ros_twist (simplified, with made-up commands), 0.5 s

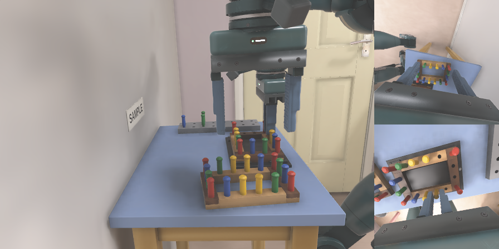R 320 -107 792, 0 0 -100, 0 -100 0, 16. L 399 168 891, 0 1 -100, 100 0 0, 80. Base. Camera 456 524 1001, 9 -95 -29, -99 -7 -7

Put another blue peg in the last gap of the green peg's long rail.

right_twist: {linear: {x: 0.000, y: -0.001, z: 0.044}, angular: {x: 0.00, y: 0.00, z: 0.00}}
right_gripper: {position: 0.016}
left_twist: {linear: {x: 0.000, y: 0.000, z: 0.000}, angular: {x: 0.00, y: 0.00, z: 0.00}}
left_gripper: {position: 0.080}
cmd_vel: {linear: {x: 0.000, y: 0.000}, angular: {z: 0.000}}
